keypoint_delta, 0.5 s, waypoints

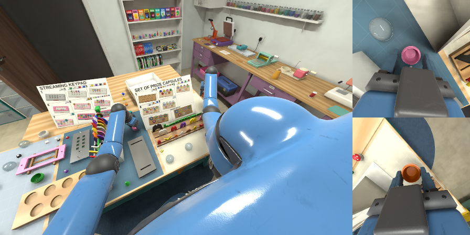R 232 595 772, 3 97 24, 99 1 -14, 49. L -292 671 503, 9 97 23, 92 0 -38, 66. Base. Head -40 49. Camera 1523, 0 75 66, 100 0 0

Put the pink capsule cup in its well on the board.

R500500500504500499496500501 L500504500482500506518500492
